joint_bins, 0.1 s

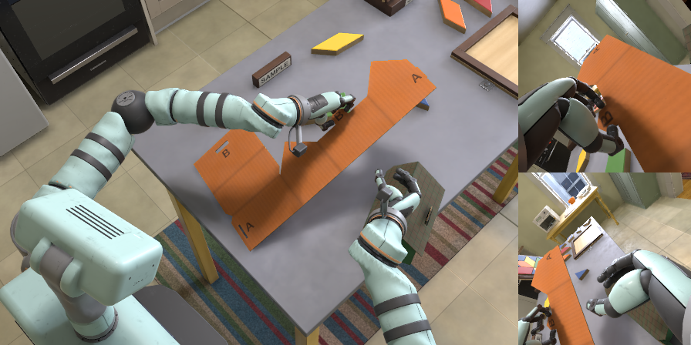R joints 79 78 -54 117 68 -57 169, 593 -166 229, 52 83 -23, 73 -56 -38, 29, tips 12 18 105, 18 60 105, 3 60 105. L joints 93 41 -65 84 55 -65 79, 682 20 159, 46 -13 -88, -85 24 -48, 19, tips 14 -17 91, 14 -60 91, 5 -37 55. Torso joints 231. Base. Camera 77 -411 1115, 34 41 -85, 69 -72 -7

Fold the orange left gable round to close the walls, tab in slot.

106 108 156 126 120 110 132 91 128 128 128 128 128 128 128 128 128 130 132 126 131 129 141 120 13 128 128 128 128 128 128 128 128 128 128 128 128 128
